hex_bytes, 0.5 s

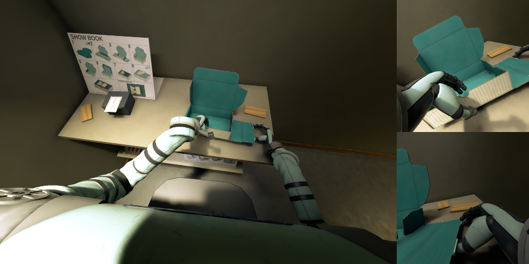R 269 587 319, -67 52 53, 55 -12 82, 49, tips 12 9 104, 18 70 105, 3 70 105. L 29 507 286, 34 94 -2, -10 1 -100, 40, tips 13 -13 105, 18 -65 106, 3 -66 105. Base. Head 6 56. Camera 602, -1 88 48, 100 1 0

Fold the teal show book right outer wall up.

7E17F37CB7EB7F08066348008008008008008008008008008008008008008008007F8800800800800800800800800800800800800800800
